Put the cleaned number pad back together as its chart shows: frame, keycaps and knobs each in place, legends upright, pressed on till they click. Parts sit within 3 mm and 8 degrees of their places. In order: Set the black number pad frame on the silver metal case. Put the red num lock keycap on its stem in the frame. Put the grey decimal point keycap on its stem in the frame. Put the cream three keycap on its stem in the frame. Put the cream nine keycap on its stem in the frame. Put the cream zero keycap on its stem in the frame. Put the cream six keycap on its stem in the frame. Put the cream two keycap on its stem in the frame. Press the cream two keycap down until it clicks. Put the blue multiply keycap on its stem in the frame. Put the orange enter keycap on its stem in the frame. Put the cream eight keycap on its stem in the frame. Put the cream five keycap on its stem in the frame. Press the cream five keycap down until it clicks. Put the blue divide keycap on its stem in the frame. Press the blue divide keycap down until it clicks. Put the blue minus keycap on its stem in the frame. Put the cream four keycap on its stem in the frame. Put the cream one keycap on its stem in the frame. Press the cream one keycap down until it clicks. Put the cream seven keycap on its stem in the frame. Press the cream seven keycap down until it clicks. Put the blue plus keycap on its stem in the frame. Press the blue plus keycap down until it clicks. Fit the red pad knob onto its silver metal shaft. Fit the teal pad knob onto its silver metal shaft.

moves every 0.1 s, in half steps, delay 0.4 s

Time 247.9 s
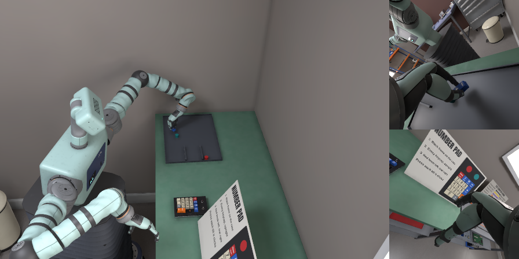C539 R460779435500600500598500480081t513490603i518589604m503590605e381744390 L474825641497600497567504574005t513475605i513451606m506463553e432747646

L519496383506478494500
L519496383506478494500
L519496383506480494500
L520496381506480494500
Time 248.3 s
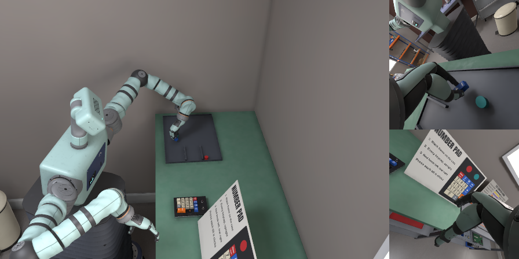C539 R460779435500600500598500480081t513490603i518589604m503590605e381744390 L478825619500600503558497582005t513475605i513451606m506463553e431746645

L519496383506480495500
L519496383506480495500
L521496383506480495500
L521496383506480495500e571490432
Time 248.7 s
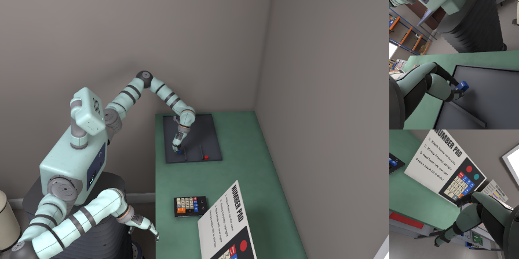C539 R460779435500600500598500480081t513490603i518589604m503590605e381744390 L484824593504599510544490589005t513475605i513451606m506463553e438746642

L519496383508480496500
L519492383508480496500
L521486383508480496500
L521484383508480496500
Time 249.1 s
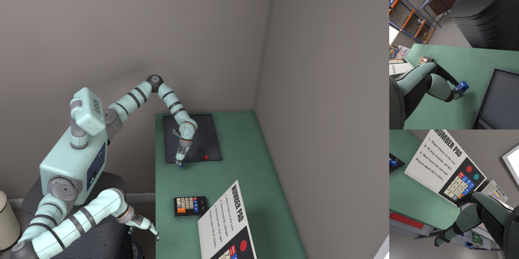C539 R460779435500600500598500480081t513490603i518589604m503590605e381744390 L489824567504599517530483594005t513475605i513451606m506463553e452745632

L521484383508480496500
L521488383508480496500
L521494385509480499500
L521498391509482499500
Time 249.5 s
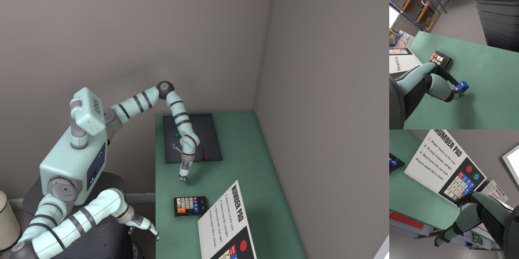C539 R460779435500600500598500480081t513490603i518589604m503590605e381744390 L494822541503597524515476596005t513475605i513451606m506463553e467742613

L518500401507484498500
L514500421503486497500
L510498447501490496500
L504498472501496498500
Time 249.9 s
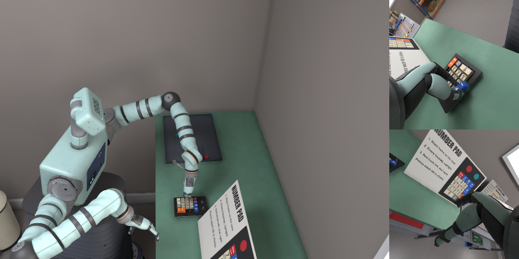C539 R460779434500600500598500480081t513490603i518589604m503590605e381744390 L498821516499595532500468595005t513475605i513451606m506463553e475740588

hold
hold
L499498502
hold
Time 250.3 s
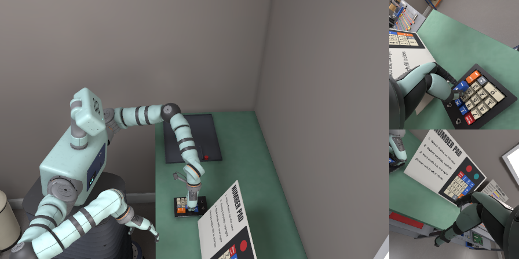C539 R460779434500600500598500480081t513490603i518589604m503590605e381744390 L502821500496594535491465593005t513475605i513451606m506463553e476743570

hold
hold
hold
L498496506
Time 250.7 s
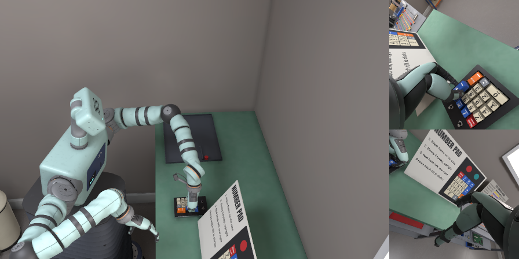C539 R460779434500600500598500480081t513490603i518589604m503590605e381744390 L502821499497594535491465593005t513475605i513451606m506463553e476743568

hold
L499498504
L499498504
hold
L497498501
L497506501502498501500t501493498i501506498
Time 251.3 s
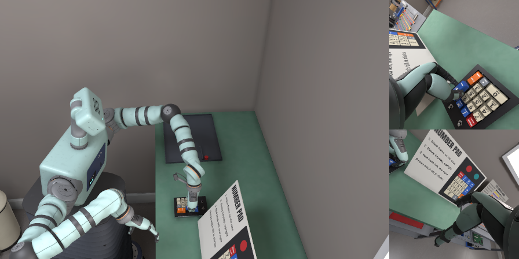C539 R460779434500600500598500480081t513490603i518589604m503590605e381744390 L502821500497594535491465593005t513475605i513451606m506463553e476743568

L497514501m500500501
L499514502501498498500t501494499i501505499m500500502
L499510502t501495499i501505499
L497504501500500500500m500500502
L497500501m500500502
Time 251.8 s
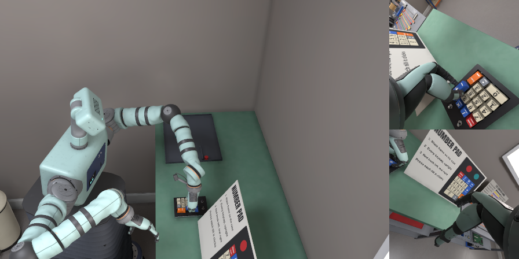C539 R460779434500600500598500480081t513490603i518589604m503590605e381744390 L502822500496594535491465593005t513475605i513451606m506463553e476744568

Lt500496499i500504499m500500502
hold
Lm500500502
Lt501495499
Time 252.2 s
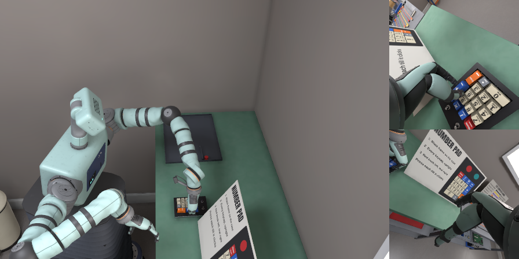C539 R460779434500600500598500480081t513490603i518589604m503590605e381744390 L502825500496593536490464593006t513475605i513451606m506463555e476745567

Lt501496499i501503499m500500501
Lt500499500i500501500m500500499
Lt500501500i500499500
L496498505t500502500i500499500
Lt500502500i500498500
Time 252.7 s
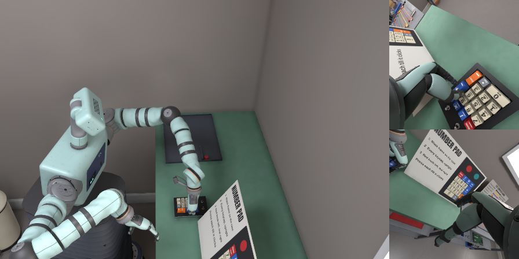C539 R460779434500600500598500480081t513490603i518589604m503590605e381744390 L502825500496593536490464593006t513476605i513451606m506463558e476745567

L499498504t500503500i499497500
Lt500505500i499494500m500500501
Li499494499m500500502
hold
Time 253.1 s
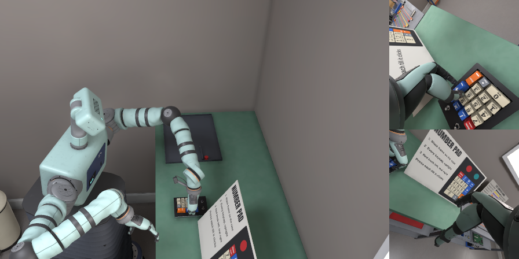C539 R460779434500600500598500480081t513490603i518589604m503590605e381744390 L502825500496593536490464593008t513477605i513450606m506463557e476745567

Lt500499500m499500502
Lt500497500i500498500m499500502
L496496505t500496500
L495494509m500500502
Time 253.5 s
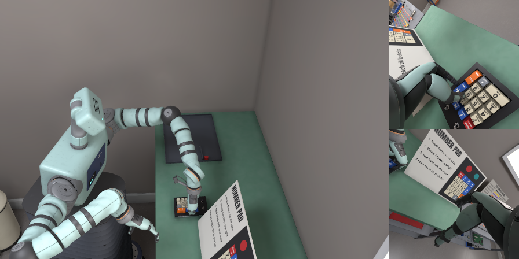C539 R460779434500600500598500480081t513490603i518589604m503590605e381744390 L502825500496593536490464593014t513481605i513446606m506463558e476745567

L495492509
L495490509498500499500i500501500
L496486505490500499500
L499482504480500498500
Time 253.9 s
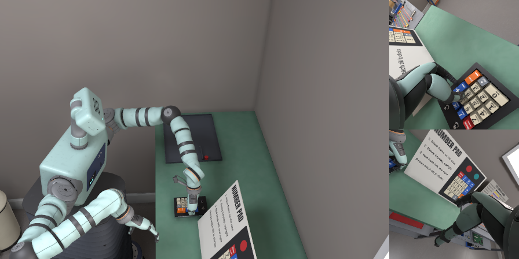C539 R460779434500600500598500480081t513490603i518589604m503590605e381744390 L502825500496593536490464593013t513479605i513443605m505463561e476745567

L503484518465500498500
L507488531457500497500
L504492526471500497500
L501496511490500499500
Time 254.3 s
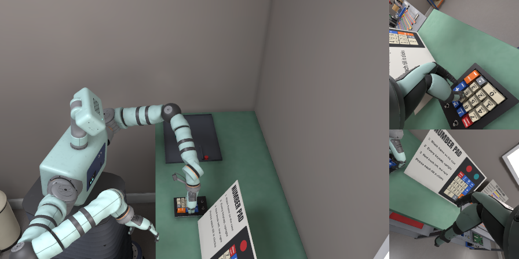C539 R460779434500600500598500480081t513490603i518589604m503590605e381744390 L501823501497595530490469595012t513478605i513444605m505463562e476744571

hold
hold
hold
hold
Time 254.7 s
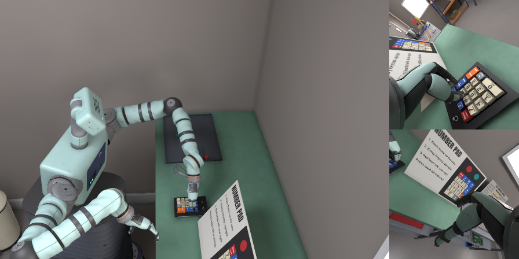C539 R460779435500600500598500480081t513490603i518589604m503590605e381744390 L503821505499600508490492599012t513478605i513444605m505463562e477747586

L495498509
L491500514500502500500
L492502512
L494504506
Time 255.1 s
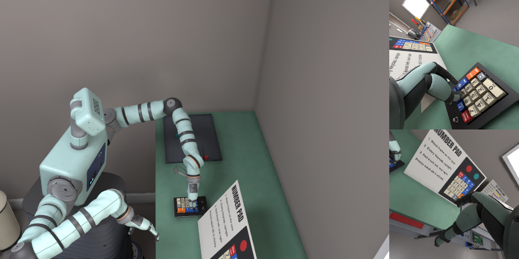C539 R460779434500600500598500480081t513490603i518589604m503590605e381744390 L502821504499600508490492599012t513478605i513444605m505463562e477747587

L496508505
L497512503
L497516503
L499520504e504508489
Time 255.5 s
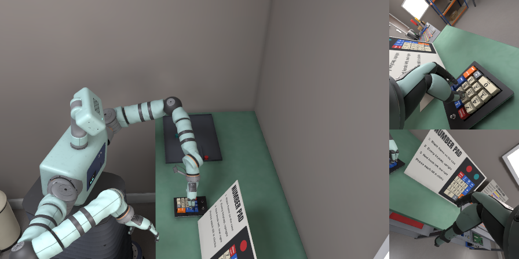C539 R460779434500600500598500480081t513490603i518589604m503590605e381744390 L501822506499600508490492599012t513478605i513444605m505463562e477747588

Li500497501
hold
L498518508i500495502
L498518508
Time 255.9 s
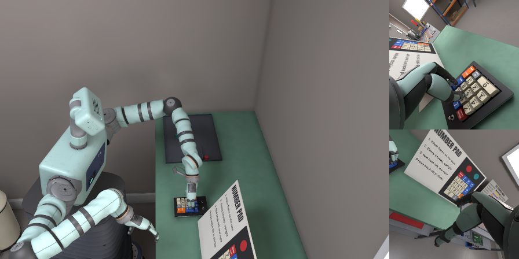C539 R460779434500600500598500480081t513490603i518589604m503590605e381744390 L501823506500600507490493599010t513478605i513446604m505463562e477748588

Li499493503
L498516508t500503500i499489503
L498506508i499488503
L498496506t500503500i499486502
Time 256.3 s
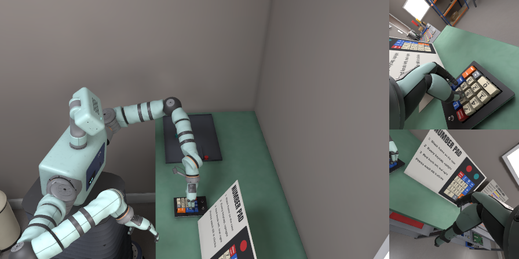C539 R460779434500600500598500480081t513490603i518589604m503590605e381744390 L501823506500600506490494599010t513478605i513447604m505463562e477748588

L499484504i499487501
L499474504i499489500
L503480518i500501499
L510492541498500499500i500506499
L524496572
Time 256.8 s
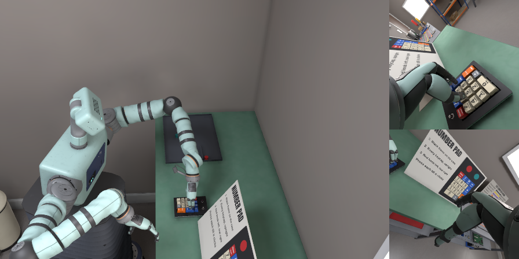C539 R460779435500600500598500480081t513490603i518589604m503590605e381744390 L501822507499600507490493599017t512480605i513439607m505463562e477747588

L534498599496500499500i500504500
L537500612494500500500
L535500616494500500500
L533496617496500499500
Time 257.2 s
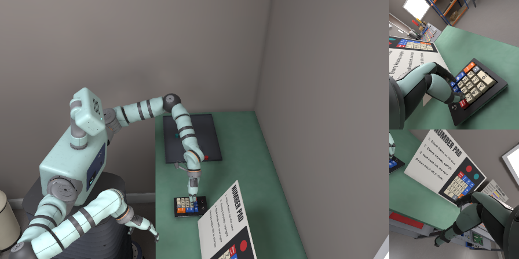C539 R460779434500600500598500480081t513490603i518589604m503590605e381744390 L504820513499600507491493599018t512481605i512437606m505463562e475746592

L529496618496500501500
L524498618494498500500
L522498620
L519498621496500499500
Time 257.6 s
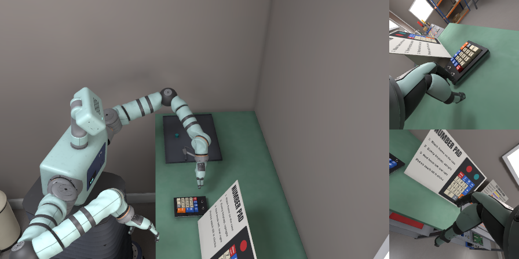C539 R460779435500600500598500480081t513490603i518589604m503590605e381744390 L512820537500600502490498600017t512481605i512440606m505463562e470750611

L516498618494500500500
L513500609496500501500
L510500595498500499500
L504498568498500499500
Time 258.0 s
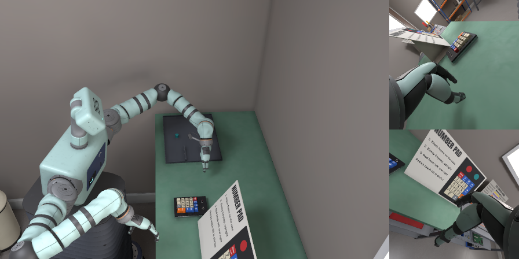C539 R460779435500600500598500480081t513490603i518589604m503590605e381744390 L518819564500600498490502599017t512481605i512440606m505463562e461753625

L502498542
L500498521
hold
hold
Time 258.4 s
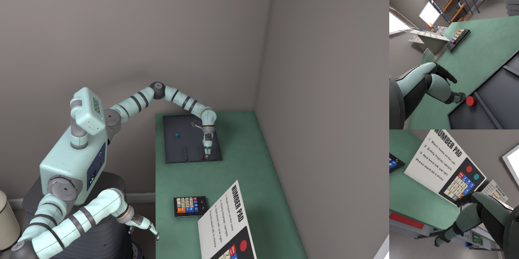C539 R460779435500600500598500480081t513490603i518589604m503590605e381744390 L521820587501600494489506599017t512481605i512440606m505463562e455756633

hold
hold
hold
L497498497
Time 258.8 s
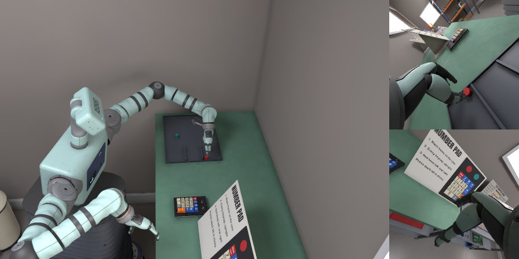C539 R460779435500600500598500480081t513490603i518589604m503590605e381744390 L521820591500600494490506599017t512481605i512440606m505463562e454756634

L497498495
hold
L498496499
hold
L497500501
L499516504
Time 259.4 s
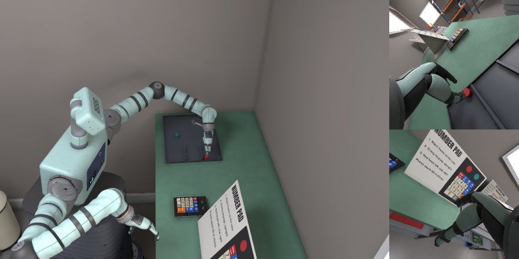C539 R460779435500600500598500480081t513490603i518589604m503590605e381744390 L521820590500600494489506599017t512481605i512440606m505463562e454756634

L498532506
L498532506501500498500
L499524502
L497514501
L497506503
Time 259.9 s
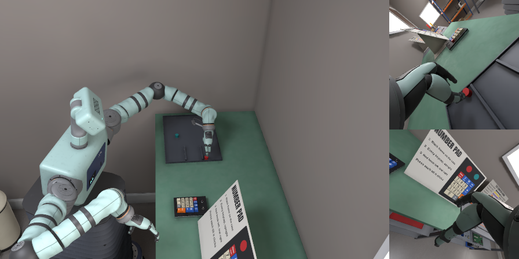C539 R460779435500600500598500480081t513490603i518589604m503590605e381744390 L521822590500600494490506599017t512481605i512440606m505463562e454757633

L496500505
L496498507
L498498508
L498500508
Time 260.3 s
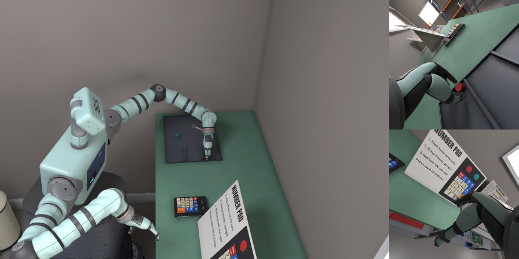C539 R460779435500600500598500480081t513490603i518589604m503590605e381744390 L521828591501600494490506599017t512481605i512440606m505463562e455760633

L498500506
L496500505
hold
hold
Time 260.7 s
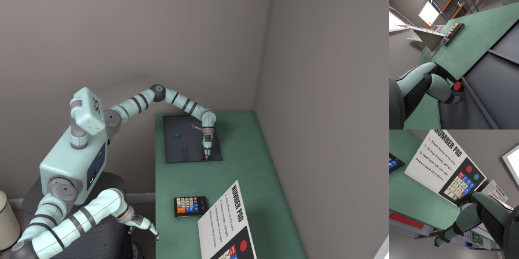C539 R460779435500600500598500480081t513490603i518589604m503590605e381744390 L521829593501600494490506599017t512481605i512440606m505463562e455760633

hold
hold
L499498497t500495500i500507500
hold
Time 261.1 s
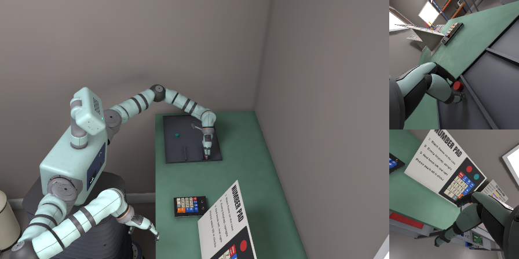C539 R460779435500600500598500480081t513490603i518589604m503590605e381744390 L521829594501600494490506599017t512481605i512440606m505463562e454760634

L499498497t500495500i500508500
L499498496t500495500i501508500
Lt500500499
Lt500495499i501506498
Lt501491497i502509496m500500497
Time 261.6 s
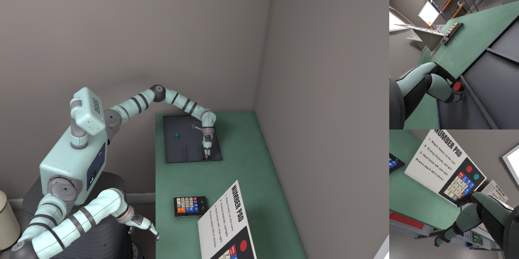C539 R460779435500600500598500480081t513490603i518589604m503590605e381744390 L521829594501600494490506599012t513478605i512444606m505463562e455760634

Lt501489498
L496494499t501488497i501508497
L496488499t501490498m500500497
L497482501i501509498
